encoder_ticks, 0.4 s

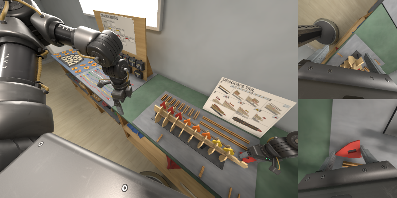R joints 69 61 -96 86 -65 -8 108, 462 -491 51, 0 1 -100, -10 100 1, 75. L joints 121 40 -113 135 -72 15 101, 401 260 323, 0 0 -100, 99 16 0, 110. Torso joints 883. Base. Camera 124 27 728, 63 23 -74, 34 -94 0
2830,2736,959,3026,1312,1953,3281,75,3424,2508,764,3579,1227,2221,3197,110,883,0,0,2048

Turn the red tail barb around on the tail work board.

2786,2727,982,2995,1332,1942,3541,65,3422,2508,763,3579,1227,2218,3197,110,885,0,0,2048
